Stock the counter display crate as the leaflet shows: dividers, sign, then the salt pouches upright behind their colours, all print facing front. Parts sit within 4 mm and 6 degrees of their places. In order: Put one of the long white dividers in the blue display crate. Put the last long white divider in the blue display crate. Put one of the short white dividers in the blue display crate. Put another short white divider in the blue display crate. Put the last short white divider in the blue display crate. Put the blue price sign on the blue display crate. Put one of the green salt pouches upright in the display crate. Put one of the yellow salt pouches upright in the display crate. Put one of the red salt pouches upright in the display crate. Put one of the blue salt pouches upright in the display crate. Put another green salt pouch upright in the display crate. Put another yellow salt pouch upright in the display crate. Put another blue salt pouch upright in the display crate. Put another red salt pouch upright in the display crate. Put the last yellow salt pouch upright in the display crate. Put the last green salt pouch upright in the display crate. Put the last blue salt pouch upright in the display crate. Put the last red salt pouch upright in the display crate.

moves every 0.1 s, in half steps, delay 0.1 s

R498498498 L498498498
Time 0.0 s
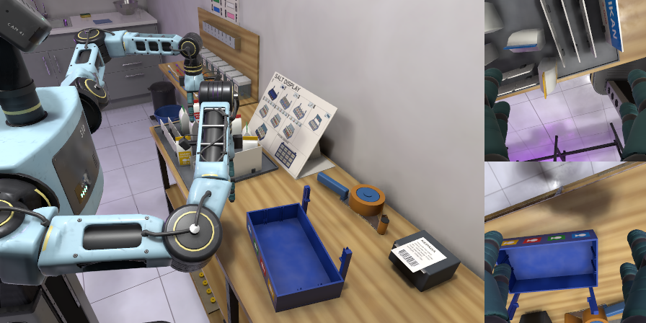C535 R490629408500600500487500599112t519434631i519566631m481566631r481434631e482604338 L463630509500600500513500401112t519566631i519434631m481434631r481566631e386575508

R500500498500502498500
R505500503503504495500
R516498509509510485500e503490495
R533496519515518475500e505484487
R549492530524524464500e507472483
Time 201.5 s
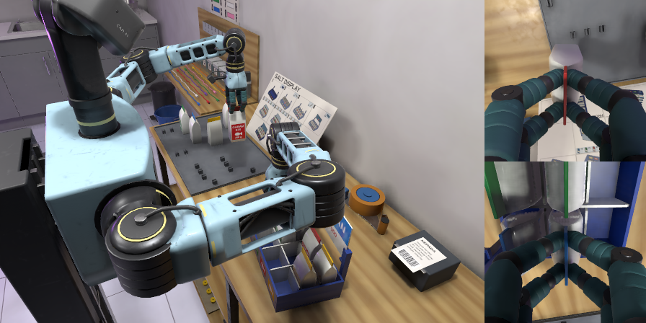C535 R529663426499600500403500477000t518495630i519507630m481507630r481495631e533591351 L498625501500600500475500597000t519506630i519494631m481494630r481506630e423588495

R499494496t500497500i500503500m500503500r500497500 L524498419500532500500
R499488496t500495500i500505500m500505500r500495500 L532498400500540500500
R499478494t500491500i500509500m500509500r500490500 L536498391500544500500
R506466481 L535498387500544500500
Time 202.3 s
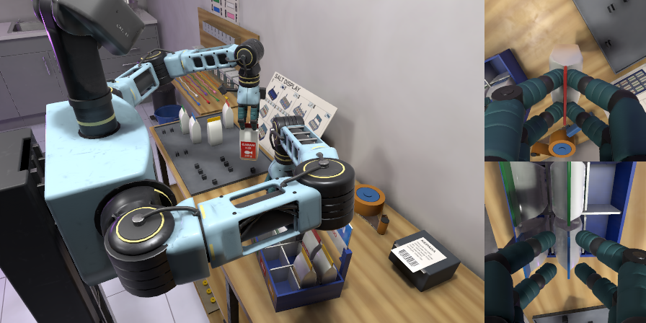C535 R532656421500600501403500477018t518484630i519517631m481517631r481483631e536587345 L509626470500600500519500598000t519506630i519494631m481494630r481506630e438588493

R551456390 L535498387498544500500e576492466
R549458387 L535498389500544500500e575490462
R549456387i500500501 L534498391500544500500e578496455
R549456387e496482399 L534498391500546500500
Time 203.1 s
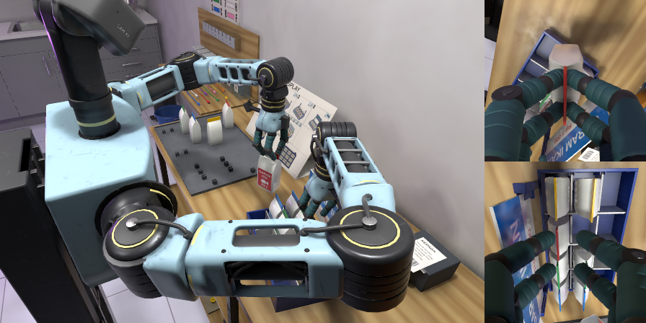C535 R551640382500600501403500477018t518483631i519517631m481517631r481483631e537580303 L523626429498600500571501571000t519506630i519494631m481494630r481506630e468585475

R548460391 L536500391498544498500
R542476404 L536498391500546498500
R535498419 L534498393500546498500
R521534447 L531498396500544498500
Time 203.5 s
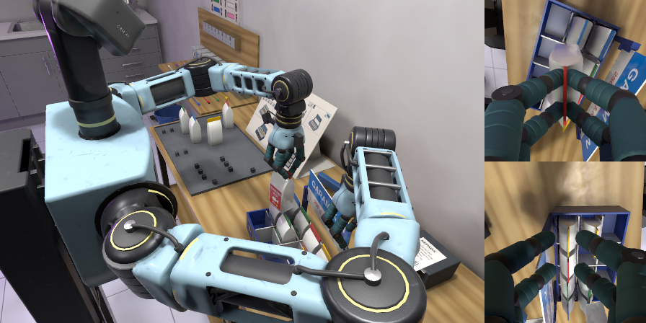C535 R560634364499600501403500477018t518483631i519517631m481517631r481483631e532581290 L531626410498600501587502549000t519506630i519494631m481494630r481506630e479584460

R512560472 L529500404498540498500
R502564490 L523500425498532498500
R498548500 L516498450498522498500
R496526501 L507498475498512498500
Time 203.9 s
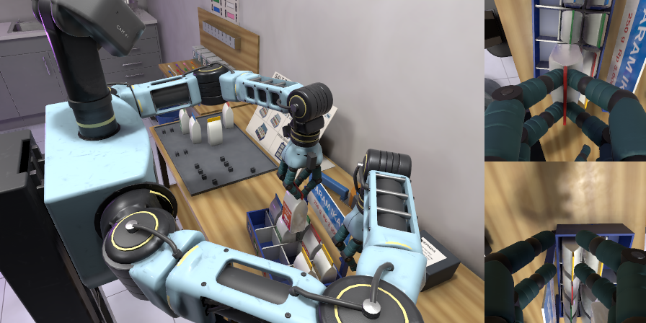C535 R563643358499600500403499477018t518483631i519517631m481517631r481483631e532584288 L536627394498600501596502527000t519506630i519494631m481494630r481506630e485583447

hold
hold
hold
hold
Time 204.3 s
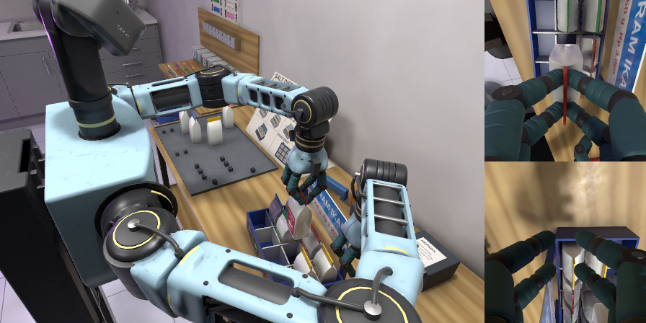C535 R562645358499600500403499477018t518483631i519517631m481517631r481483631e532585288 L537627392499600501597501524000t519506630i519494631m481494630r481506630e485583446

hold
hold
R495498503 L495496505
R495498505 L495498507
hold
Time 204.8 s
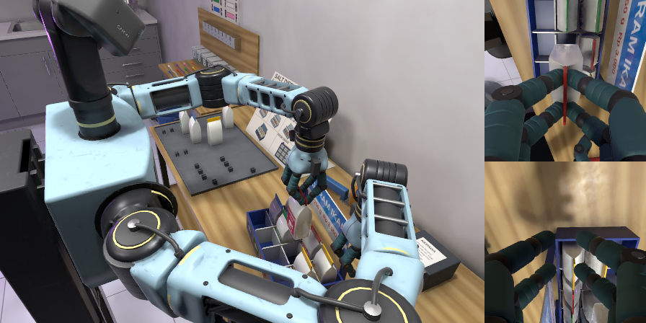C535 R562646358499600500403499477018t518483631i519517631m481517631r481483631e532585288 L537627392499600501597501524000t519506630i519494631m481494630r481506630e485583446

L495498503
hold
hold
L498512502
L498532502500500502500
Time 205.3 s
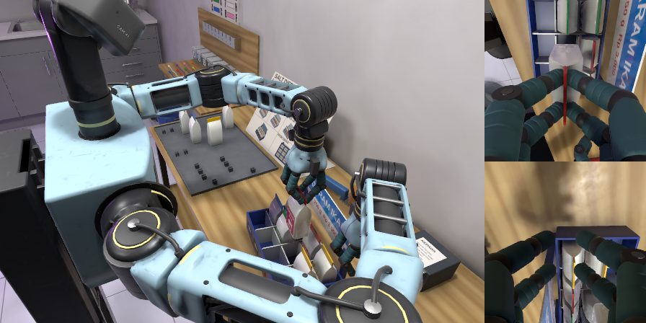C535 R562646359499600500403499477018t518483631i519517631m481517631r481483631e532585288 L537627392499600501597501524000t519506630i519494631m481494630r481506630e485584447

L498564502
L498588502
R498498502 L498588502
L495568503i500539467m500530480r500470480
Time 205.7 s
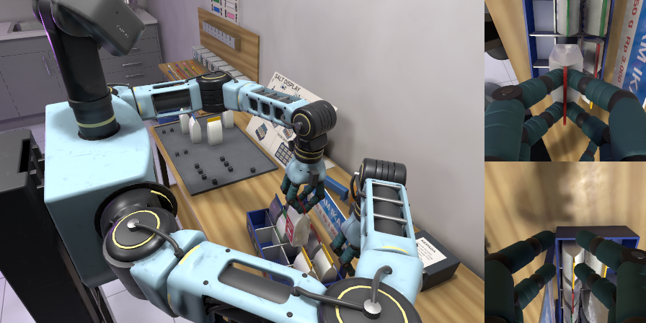C535 R562645359499600500403500477018t518483631i519517631m481517631r481483631e532585288 L537637392497600500597502524000t519506630i519494631m481494630r481506630e485588447

L496536501
L496514501
hold
hold
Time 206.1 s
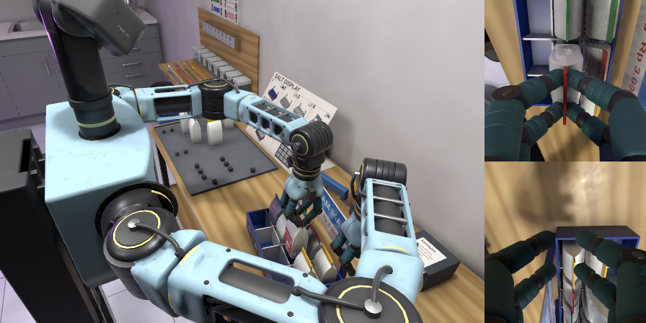C535 R562645359499600500403500477018t518483631i519517631m481517631r481483631e532585288 L537646392498600500597502524000t519506630i519494631m481494630r481506630e485592447

hold
L496510501
L496526501
L496552501
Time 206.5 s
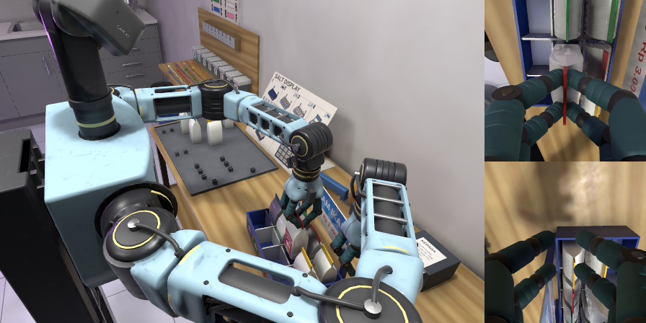C535 R562645359499600500403499477018t518483631i519517631m481517631r481483631e532585289 L537647392498600500597502524000t519506630i519494631m481494630r481506630e485593447

L498568502
L498570502
L498560502
L496540501
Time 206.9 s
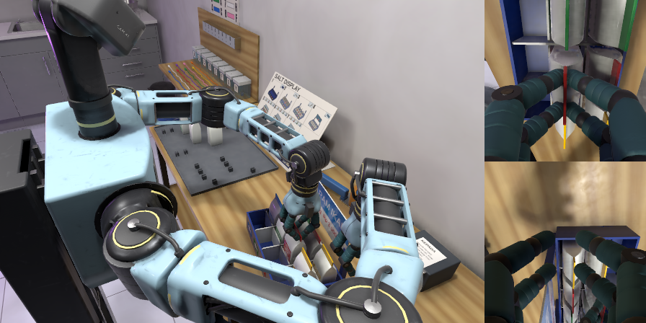C535 R562645359499600500403499477018t518483631i519517631m481517631r481483631e532585289 L537660392497600501597502524000t519506630i519494631m481494630r481506630e485599447

L496524501
hold
hold
hold
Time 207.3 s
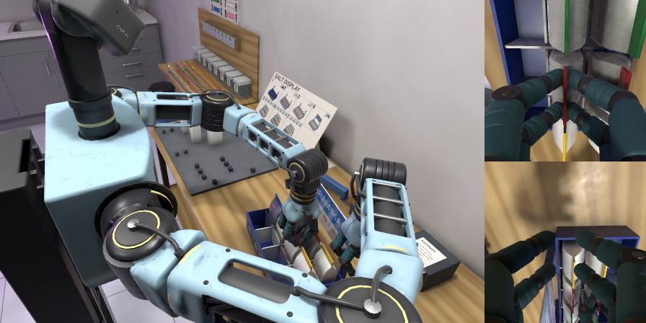C535 R562645359499600500403500477018t518483631i519517631m481517631r481483631e532585289 L537663392498600500597502524000t519506630i519494631m481494630r481506630e485600446

hold
R498490502 Lt500486493i500523486m500516492r500484492
R498478502e500486502 Lt500501500i500500501m500501500r500501500
R496458501 Lt500502500i500498500m500498500r500502500
R496442501 L496496499t500504500i500496500m500496500r500504500
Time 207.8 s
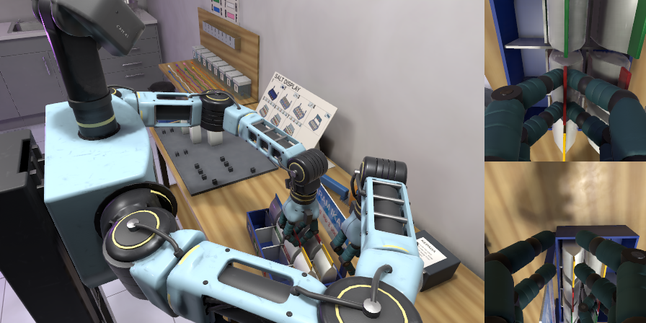C535 R562643359500600500403500477018t518483631i519517631m481517631r481483631e532583289 L537663392498600500597502524000t519507631i519493632m481492631r481508631e484600447

R498430502 L498488500t500508500i500490499m500491500r500508500
R497428504500502500500 L496476501t500510500i500489499m500490500r500510500
R491438516500508500500 L491458513500498500500t500506500i500493499m500494500r500507500
R482454539500518500500 L482444527
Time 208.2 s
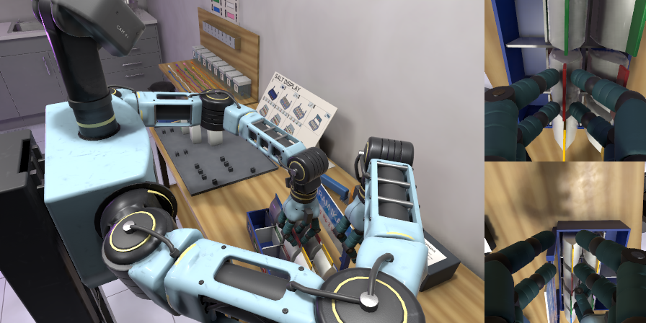C535 R562632359500600501403500477018t518483631i519517631m481517631r481483631e532580289 L537661392498600500597502524016t519516631i519484631m481484631r481515631e484599447

R469486573498534500500 L464450558500496500500
R456514605500548500500 L445464589500496500500i500501500
R447534630500560500500e533490600 L430482614500496500500
R441544639500564500500 L423492629500494500500
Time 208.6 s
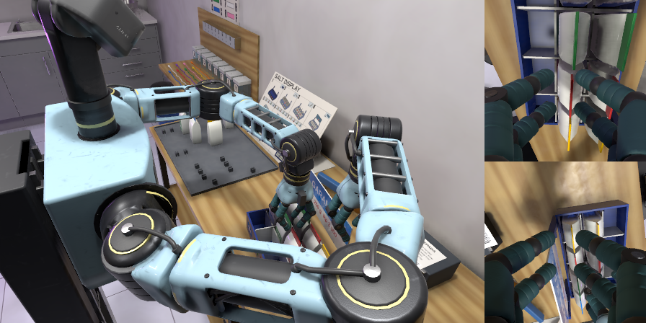C535 R558629369500600500400500494018t518483631i519517631m481517631r481483631e535578297 L532653400499600500597501526018t519517630i519482631m481483631r481517631e481596457

R441546641500568500500 L418500634500494500500
R440548639502568500500 L416502634500494502500
R441548639502568498500 L416502634500494502500
R441548639502566498500 L418502634500494502500
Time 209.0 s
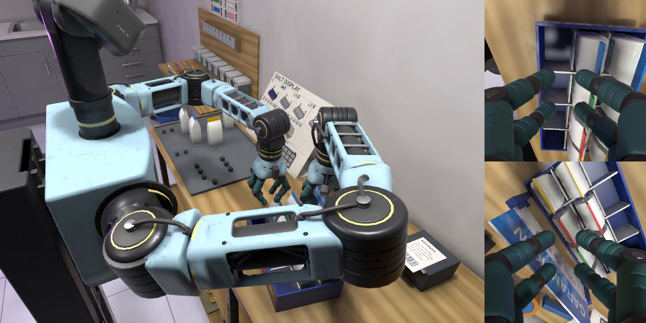C535 R547638397499600499408500538018t518483631i519517631m481517631r481483631e539578324 L517652426500600500596500529018t519517630i519483631m481483631r481517631e460595482

R441548639502566498500 L418502634502494502500
R441548639502566498500 L418502633502494502500
R444546636502566498500 L419502629502494500500
R448544626502562498500 L425502620
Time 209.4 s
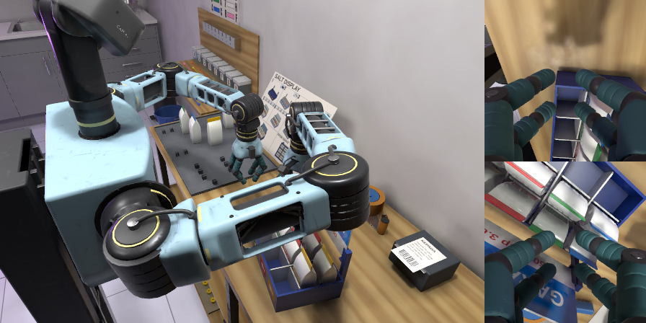C535 R537647421500600498430501571018t518483631i519517631m481517631r481483631e533582349 L503653449500600499594500533018t519517630i519483631m481483631r481517631e436595493

R458534598504550499500 L440500594502496500500
R470524567504534499500 L458500565
R485512532504518499500 L479500533
L492500511
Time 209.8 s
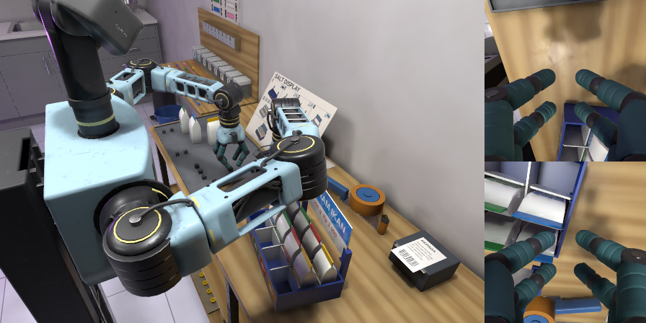C535 R529652437499600499452501587018t518483631i519517631m481517631r481483631e526586361 L493653464501600499594499535018t519517630i519483631m481483631r481517631e423594495

R500500500502502498500
hold
hold
hold
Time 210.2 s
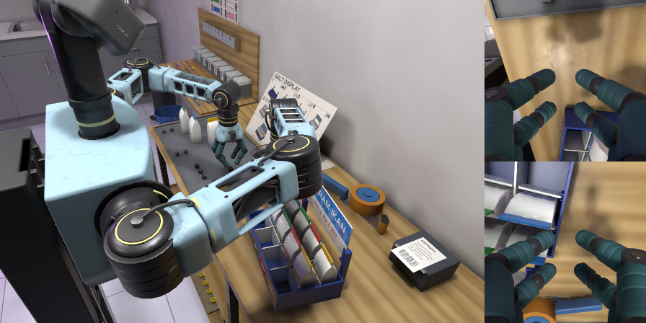C535 R529653439500600500455500589018t518483631i519517631m481517631r481483631e525587363 L492653466500600500594500535018t519517630i519483631m481483631r481517631e422594495

hold
R501500494 L501498496
R504500493 L501498494
hold
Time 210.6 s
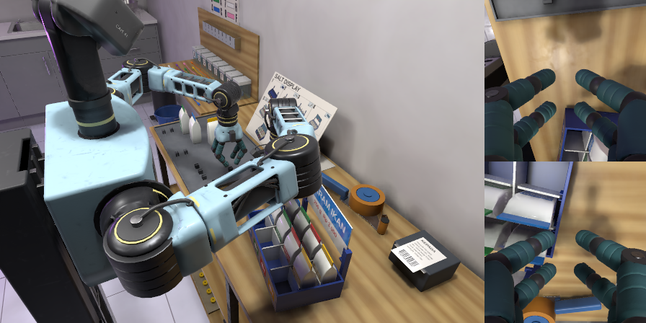C535 R529653439500600500454500589018t518483631i519517631m481517631r481483631e525587363 L492653466500600500594500535018t519517630i519483631m481483631r481517631e422594495

hold
hold
hold
B500503500
B500509500
